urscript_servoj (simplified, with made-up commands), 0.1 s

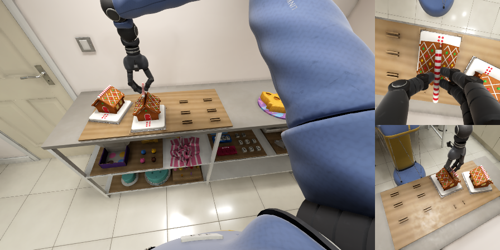R joints 119 10 -117 83 -72 30 73, 846 37 214, 1 0 -100, 3 100 0, 9, tips 0 -17 176, 15 14 178, -15 14 178. Torso joints 657. Base. Camera 135 -24 614, 68 -18 -71, -26 -97 0
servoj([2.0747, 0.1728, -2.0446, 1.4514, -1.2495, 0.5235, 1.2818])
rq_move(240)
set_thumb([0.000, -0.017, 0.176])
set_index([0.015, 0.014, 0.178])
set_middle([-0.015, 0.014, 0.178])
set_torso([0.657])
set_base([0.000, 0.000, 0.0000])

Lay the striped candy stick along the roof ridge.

servoj([2.0583, 0.1896, -2.0235, 1.4953, -1.2506, 0.4991, 1.3997])
rq_move(255)
set_thumb([0.000, -0.009, 0.173])
set_index([0.015, 0.006, 0.176])
set_middle([-0.015, 0.008, 0.176])
set_base([0.000, 0.000, 0.0001])
